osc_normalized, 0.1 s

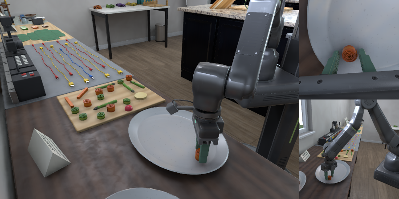R 427 356 30, 0 0 -100, -18 -98 0, 41. Camera 631 793 461, -12 -87 -49, -99 15 -2

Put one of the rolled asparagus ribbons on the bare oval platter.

[0.032, -0.034, 0.084, -0.003, 0.003, 0.014, 0.25]
